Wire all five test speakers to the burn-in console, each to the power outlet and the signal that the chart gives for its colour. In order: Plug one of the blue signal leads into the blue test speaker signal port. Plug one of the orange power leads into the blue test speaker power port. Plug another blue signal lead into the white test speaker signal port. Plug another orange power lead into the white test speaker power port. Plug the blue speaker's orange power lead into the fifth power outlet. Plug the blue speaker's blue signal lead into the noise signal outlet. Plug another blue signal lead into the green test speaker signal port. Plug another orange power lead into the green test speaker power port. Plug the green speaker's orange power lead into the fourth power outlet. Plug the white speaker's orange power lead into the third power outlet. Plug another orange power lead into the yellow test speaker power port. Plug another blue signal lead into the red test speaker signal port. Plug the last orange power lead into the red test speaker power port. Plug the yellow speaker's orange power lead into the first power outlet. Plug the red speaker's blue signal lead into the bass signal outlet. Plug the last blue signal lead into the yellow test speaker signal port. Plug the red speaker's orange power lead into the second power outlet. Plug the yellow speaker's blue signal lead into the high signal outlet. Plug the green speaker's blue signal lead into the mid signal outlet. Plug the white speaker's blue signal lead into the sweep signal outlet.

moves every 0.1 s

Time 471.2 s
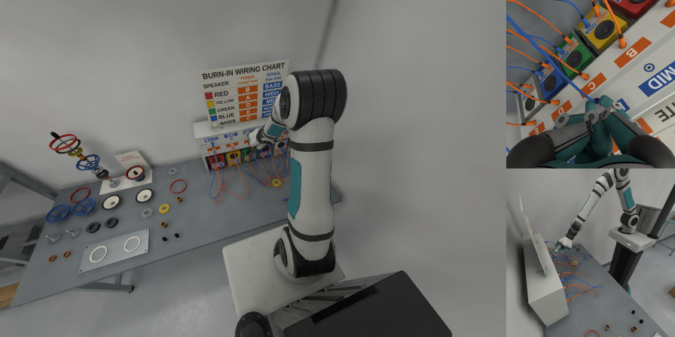C553 R498668424470575559486435575038t500541557i486509568m512519647r489515647l511500573e526543321

hold
Rm499496500
hold
hold
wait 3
R501499500
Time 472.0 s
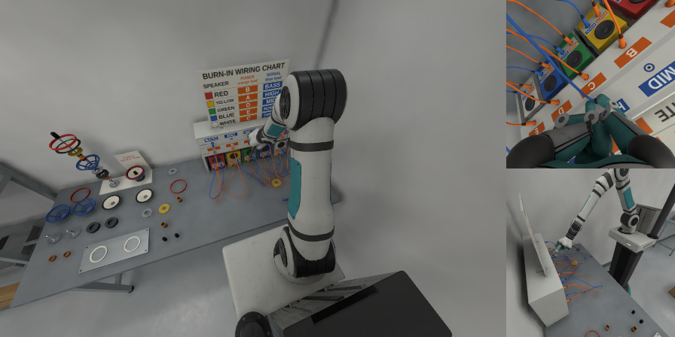C553 R498668424470575559486435575035t500540557i486509568m511515647r489515647l511500573e526543321

R500499501
R500499502
R500499502
hold
Rm500501500r501502500
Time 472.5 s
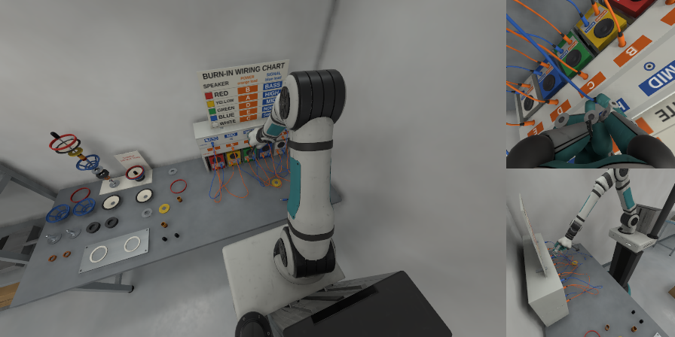C553 R498668425470575559486435575035t500541557i486509568m511514647r489514646l511500573e526544321

R500500500m500502500r501503501
Rm500503500r501504501
Rm494494499r507495499
R501499500m491491496r509492496
hold
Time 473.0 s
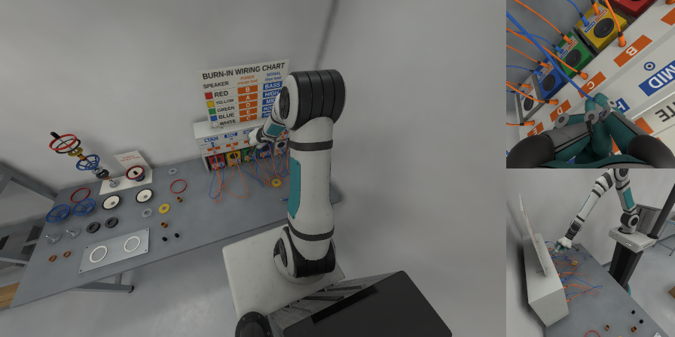C553 R498667425470575559486435575029t500541557i486509568m509510646r491510646l511500573e526544322

Rm494496497r506497498
Rm495499498r505500499
hold
Rm494499498r506500498
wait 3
R500499502
R499497505
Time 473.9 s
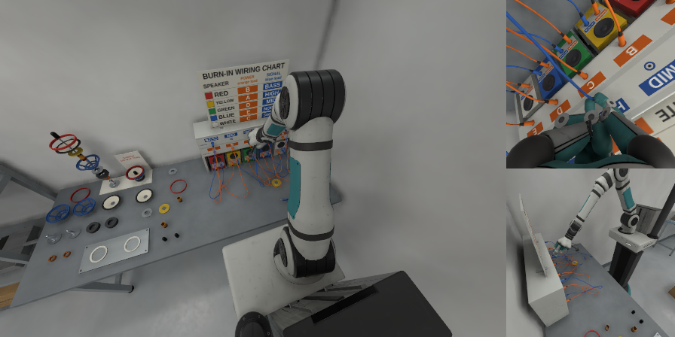C553 R498668425470575559486435575028t500541557i486509568m509509646r491509646l511500573e526544322

R498496507
R497496509m495502499r505503500
R497496510m496505501r505506501
R497496511m497508503r504509503
R496496511m497510504r503511504
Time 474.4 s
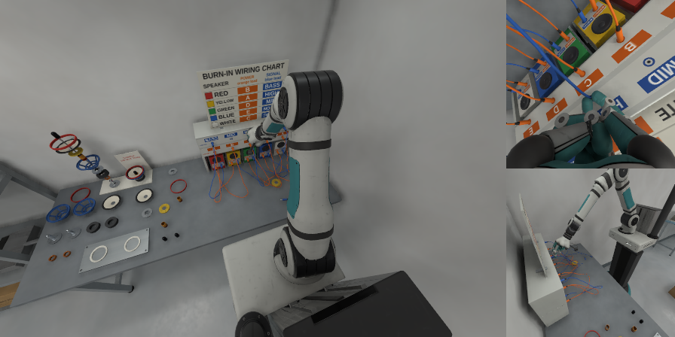C553 R497666429470575559486436575024t500541557i486509568m509503643r491503643l511500573e526545323

R496497511m498511504r502512505
R497497509
hold
R497498508
R497499508
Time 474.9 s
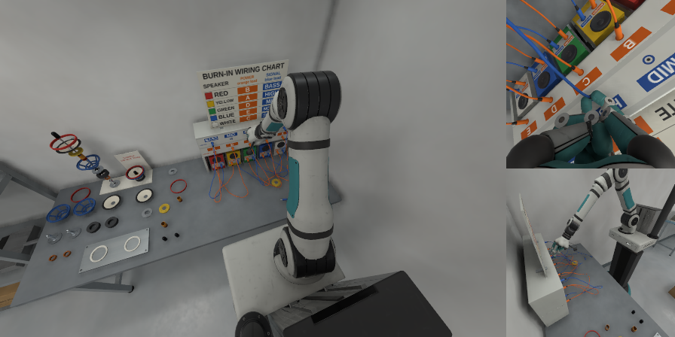C553 R496666430470575559486436575024t500541556i486509568m509501642r491500642l511500573e525545324

hold
hold
R498500505
R499500502
R500501499
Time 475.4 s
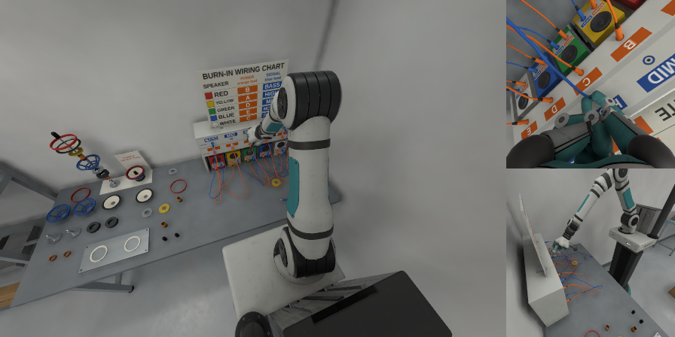C553 R496666429470575559486435575024t500541556i486509568m509503643r491502643l511500573e525545324

R501501497
R502501496
R501501496t500498521m497505501r503507502
Rm496502500r504503500
R500499499m495499498r505501499
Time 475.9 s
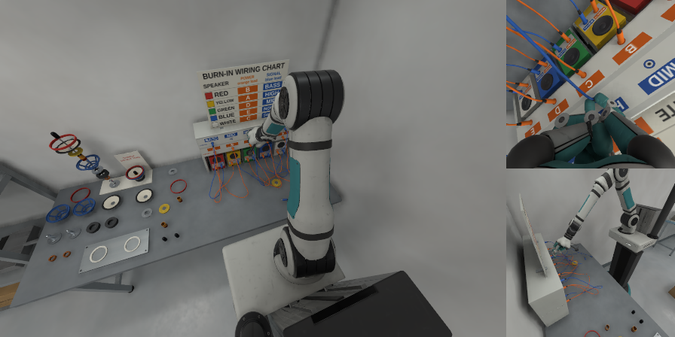C553 R497667427470575559486435575030t500541556i486509568m509511646r491510647l511500573e526544322

Rr505500499
Rr505499499
Rm505507500r495507500
Rt500497522
Rm505507500
Rm505507499r496507499
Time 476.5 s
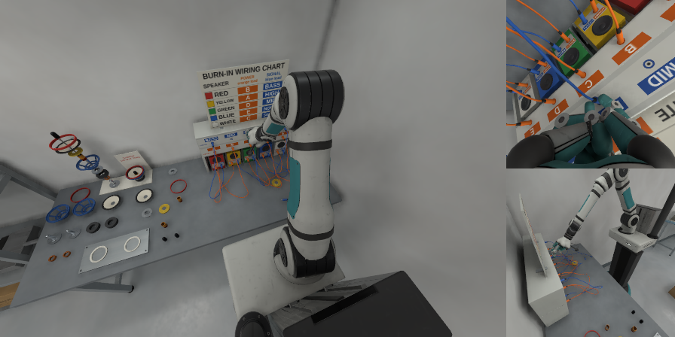C553 R497667426470575559486435575039t500540556i487509568m514517646r486516646l511500573e526544322

Rm505507500r495508500
Rm503506501r496507500
Rr498505501
Rr500502501
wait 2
R502499498
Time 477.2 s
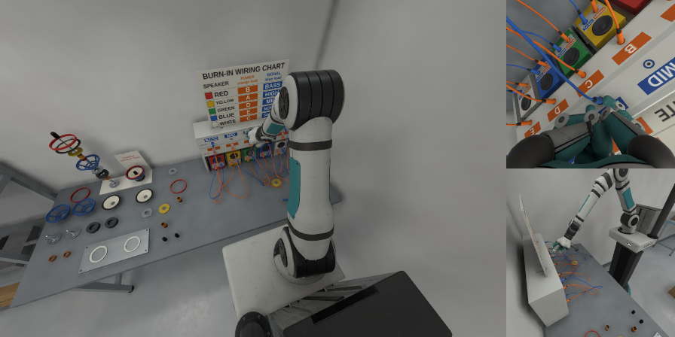C553 R497667426470575559486435575049t500540556i487509568m517523646r483523647l511500573e526544322

R502497496
R503493492
R504488488
R507484482500499499500
R511485476500497498500
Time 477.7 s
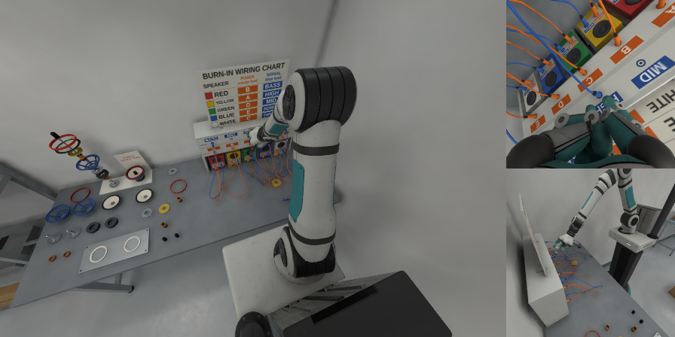C553 R499662420470575559484435575050t500541556i486509567m517523646r483523647l511500573e527540316

R516493471499493496500
R521503468499489494500
R526517468498483492500
R530528469498479491500
R532535469497477491500
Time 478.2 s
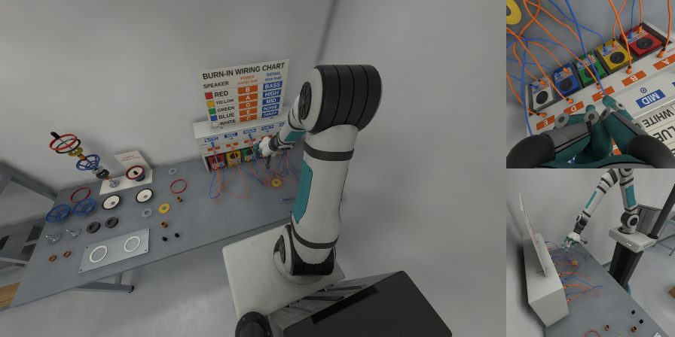C553 R512669404465580548456441567049t500541556i486509568m517523646r483523647l511500573e533538311

R532536469497476492500
R532536469497476494500
R532536469497476496500
R531536469497476498500
R531536470497477499500
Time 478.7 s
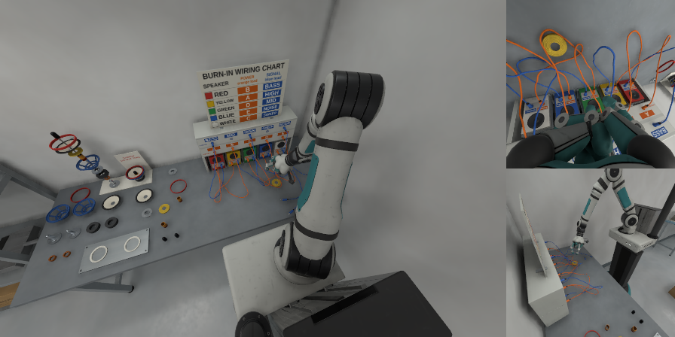C553 R528689387455585526426448543049t500540556i487509568m517523646r483523647l511500573e544545322

R531537470498477501500
R531537470499477503500
R531537469500478505500
R530536470501478505500
R527533473502480506500
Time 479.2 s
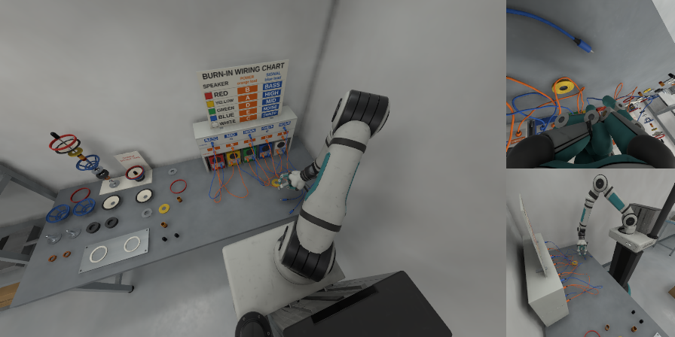C553 R543709371442581505419442510049t500541556i486509568m517523646r483523647l511500573e562561334

R523528477502483506500
R517520483501488504500
R510512489501493502500
R504505494
R501501497500499500500
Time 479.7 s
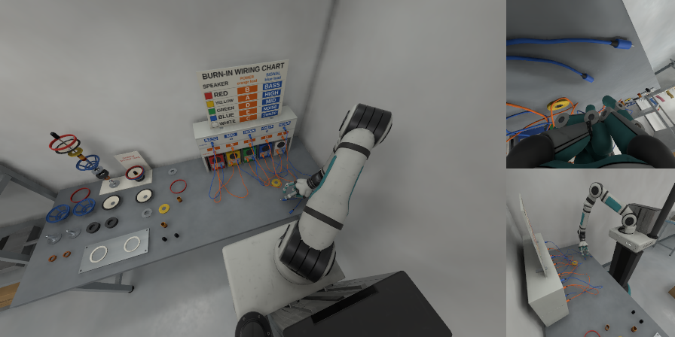C553 R550717364437578497422437496050t500541556i486509567m517523646r483523647l511500573e572572338

hold
hold
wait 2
R499499499t500498522
R498499499
hold
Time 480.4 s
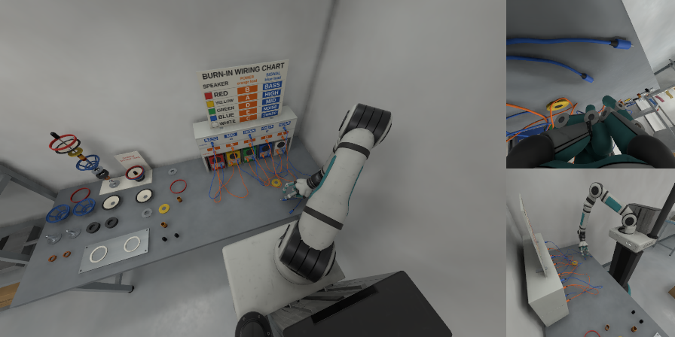C553 R549717364437578497422437496050t500541556i486509568m517523646r483523647l511500573e572572338

hold
hold
R501504499
R502510498500499500500
R503517497
R503521497
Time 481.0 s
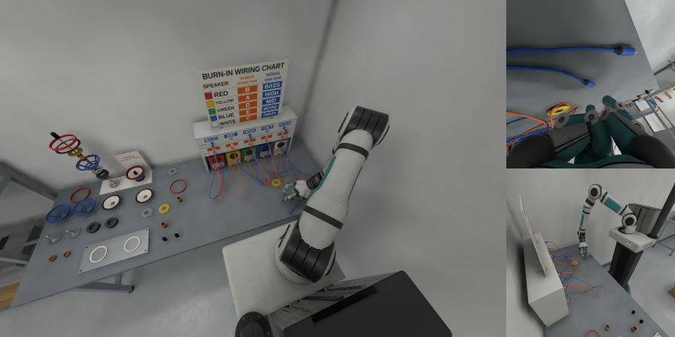C553 R550721364437578496423437496050t500541556i486509568m517523646r483523647l511500573e573575339

R502520498501499499500
R501515499
R500509499500500500500
R500505498
hold
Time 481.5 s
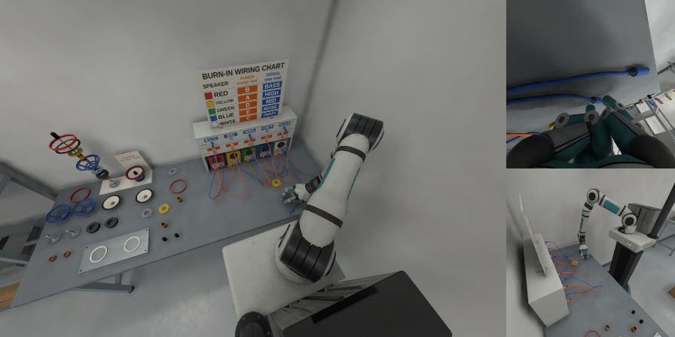C553 R551728363437578496423437495049t500541556i487509568m517523646r483523647l511500573e575582342

hold
R499499499
hold
Rm495493501r505493500
Rm495493500r506492500
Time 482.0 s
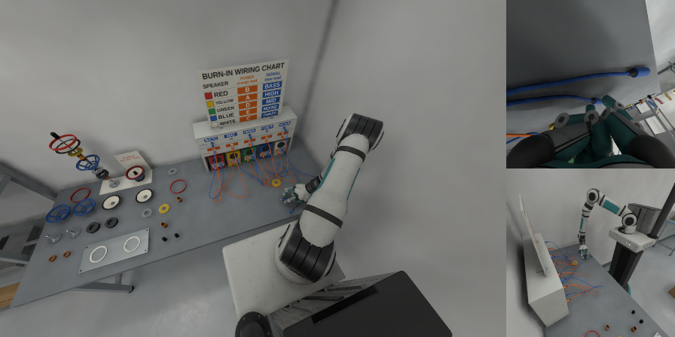C553 R551729364437578496422437495046t500541556i486509568m516521647r485521647l511500573e575582342

Rm492489496r508489496
Rm491487493r509487493
Rm490487492r510486491
Rm489488491r510487490
Rm487489490r512488490
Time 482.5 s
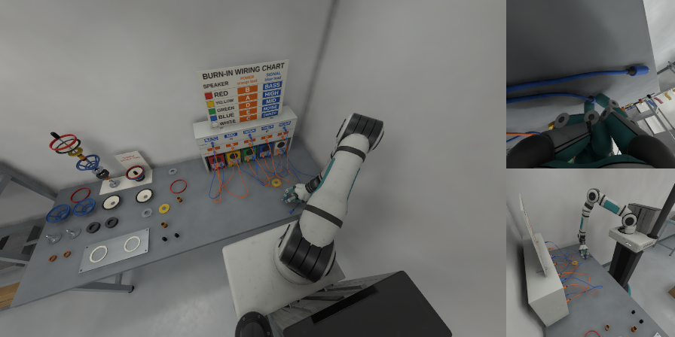C553 R551728364437577496423437495031t500541556i486509567m511510643r489510643l511500573e575582342

Rm487490490r514490490
Rr516492490
Rr517493490
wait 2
R501500499
R501496499
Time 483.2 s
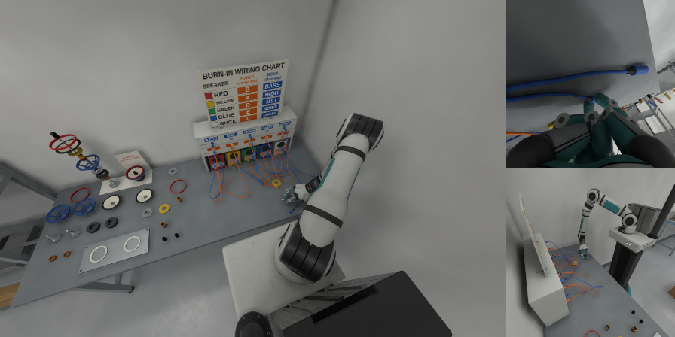C553 R551728364437577496423437495029t500541556i486509567m511508642r490508642l511500573e575582342

R500488500501501500500
R499478501502504500500
R497467503504510501500
R496459506506518502500
R494454510509525502500
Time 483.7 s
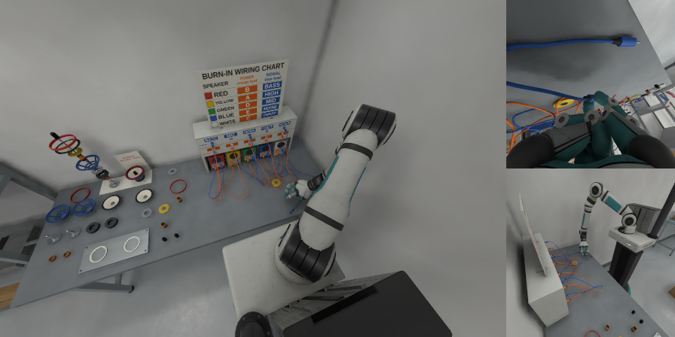C553 R550715366437577509423436503027t500541556i487509568m512504640r491506641l511500573e573569335

R491452514512528500500
R488453517513527497500
R486456518512524495500
R484459520512521494500
R481462522512517493500
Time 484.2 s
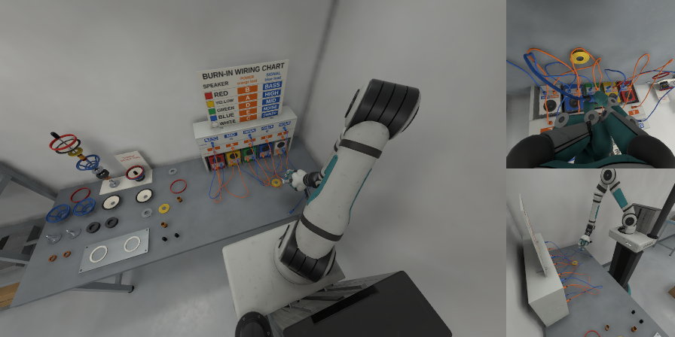C553 R544691377455573551426438524027t500541556i487509568m512504640r491506641l511500573e559547320

R479463523511515492500
R477463525511514492500
R475463525511513493500
R473467525510511494500
R471471522508511496500
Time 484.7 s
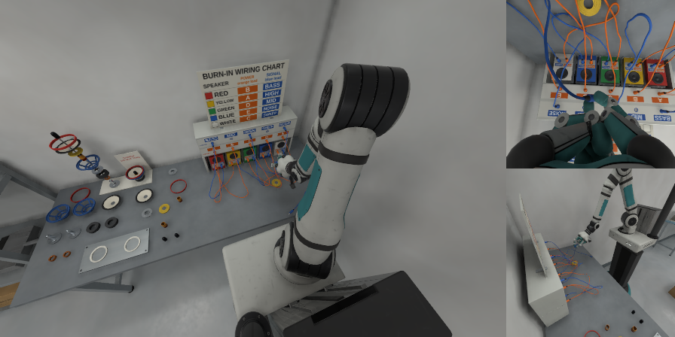C553 R532672390480566573424443531027t500541556i486509567m512503640r491506641l511500573e539536308

R466476520506511498500
R461481518504510499500
R456486516501509501500
R453489515500510504500
R452492514499510506500
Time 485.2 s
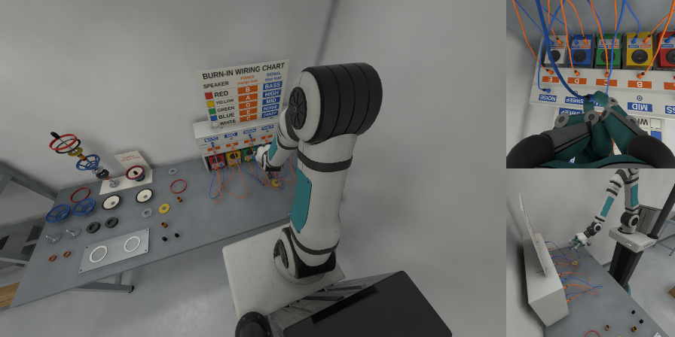C553 R510663400494562578430441541027t500541556i486508567m512503640r491506641l511500573e526535304

R452495512497511507500
R452498511495512509500
R451503510492512511500
R453508509491512512500
R459511510492511511500
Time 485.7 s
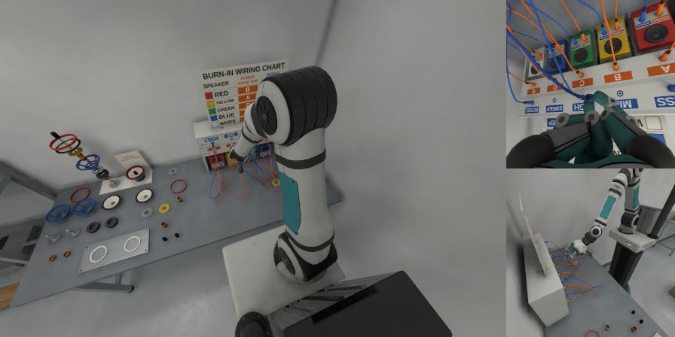C553 R484664406499570572451437560027t500541556i486508567m512503640r491506641l511500573e514538308

R466511513493509509500
R477507516495506507500
R487503516497503504500
R494500512
R498499508
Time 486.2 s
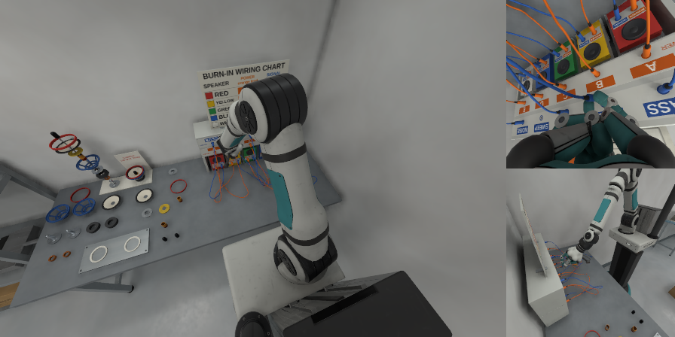C553 R472668413499575566463438570027t500541556i486508567m512503640r491506641l511500572e508544315

R501499503500500501500
R501499501
hold
hold
R502499499
hold
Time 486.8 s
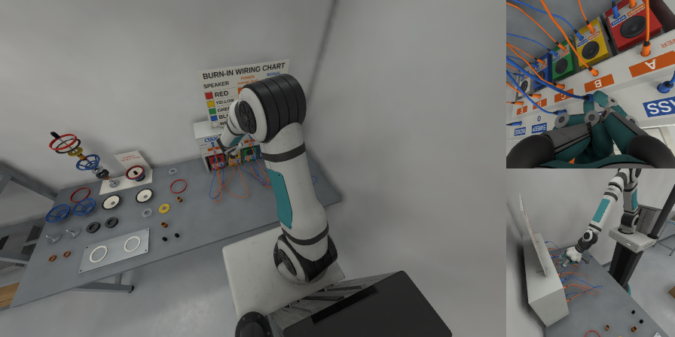C553 R472668415499575566464438570027t500541556i487508567m512502640r491506641l512500572e508544315

R502499500500502501500
R501498501499504503500
R500498503498507504500
R501497504498509506500
R501498504498510507500
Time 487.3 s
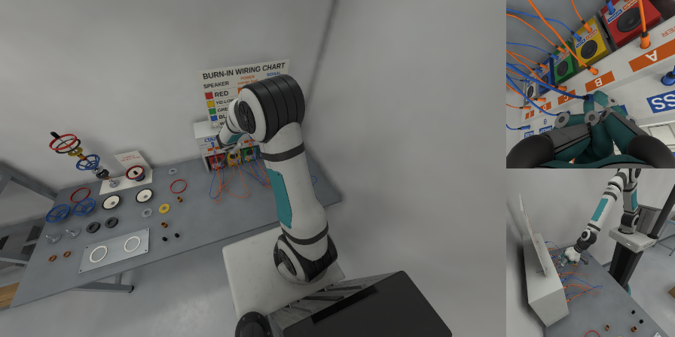C553 R472667416501577564477438575027t500541556i487508567m512502640r491506641l512500572e507545316

R500497504497510507500
R500497504497509506500
R500497505498509507500
R501498505498509506500
R500498505498507505500
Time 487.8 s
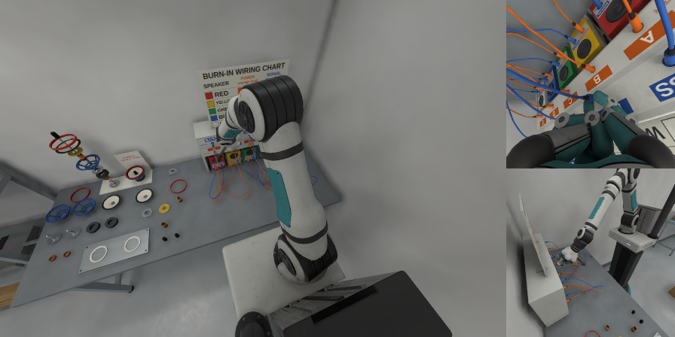C553 R471667419502580560497440580027t500541556i487508567m512502640r492506641l512500572e507546317

R500498505
R500498505500501501500
R500498505
R499499504
R499498505
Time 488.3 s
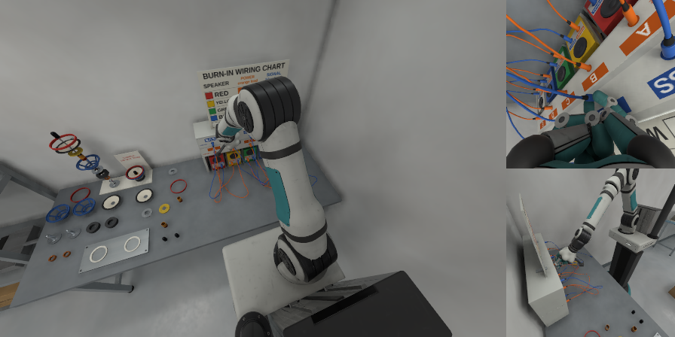C553 R470666422502580560499440580026t500541555i487508567m512501639r492506640l512500571e507547319

R499498506
R500498505
R500498502
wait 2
R500499501
R500499502
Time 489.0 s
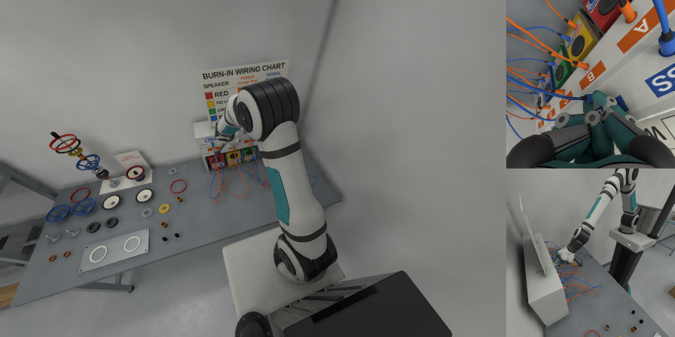C553 R470666423502580560499440580026t500542555i487508566m511500638r491505640l512500571e506547320

R499498503
R498498505
R498498506
R498498506t500498519
R498499506
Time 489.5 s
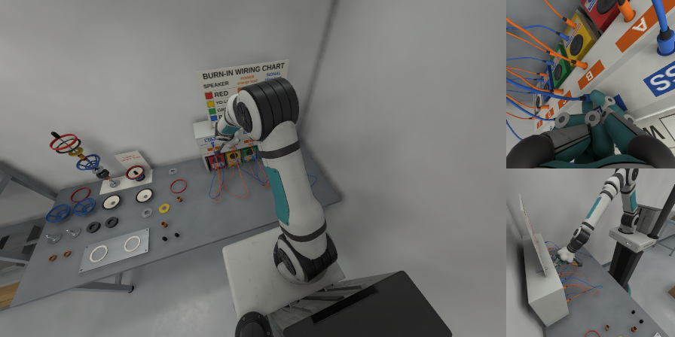C553 R469666424502580561499439580026t500542555i487508566m510497637r490504640l512500571e506548321

R498499504500501500500
R499500501501501500500t500497520
R500501500504501500500
R501501499507500500500t500497519
R501500498509499502500
